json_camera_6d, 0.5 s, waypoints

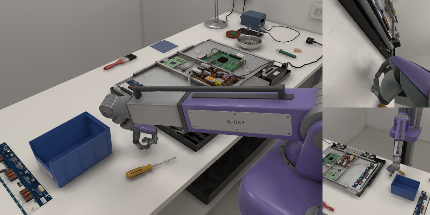R -48 159 1099, 15 96 24, 88 -24 41, 0, tips 17 39 104, 20 52 102, 7 33 72, -8 29 67, -16 31 59. Camera 1596, -2 -80 -59
{"arm": {"position": [-0.048, 0.159, 1.099], "rotation": [-0.454, -0.151, 0.878, 0.878, -0.244, 0.412], "gripper": 0.000, "thumb": [0.017, 0.039, 0.104], "index": [0.020, 0.052, 0.102], "middle": [0.007, 0.033, 0.072], "ring": [-0.008, 0.029, 0.067], "little": [-0.016, 0.031, 0.059]}}

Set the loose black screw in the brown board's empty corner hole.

{"arm": {"position": [-0.023, 0.102, 1.088], "rotation": [-0.459, -0.150, 0.876, 0.874, -0.252, 0.415], "gripper": 0.000, "thumb": [0.018, 0.045, 0.100], "index": [0.020, 0.051, 0.102], "middle": [0.007, 0.033, 0.072], "ring": [-0.008, 0.029, 0.065], "little": [-0.016, 0.031, 0.060]}}
